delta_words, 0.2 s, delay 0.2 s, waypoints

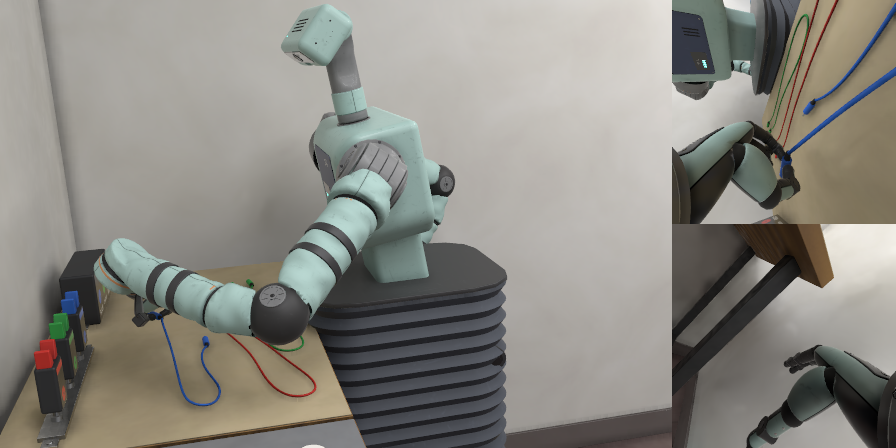R -44 735 1749, -36 91 21, -79 -42 44, 81, tips 13 -10 103, 18 89 104, 3 90 105. L -362 490 1225, -42 80 43, -70 1 -72, 2, tips 15 -29 90, 16 -50 91, 5 -38 53. Base. Camera 1358, -1 26 97, 100 5 0

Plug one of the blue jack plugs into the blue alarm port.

R up 1 tipleft 1t500500500i500500500m500500500 L left 25 up 11 near 5 tipnear 1 ccw 17 close 2t500497499i501504498m500500500 B501500500
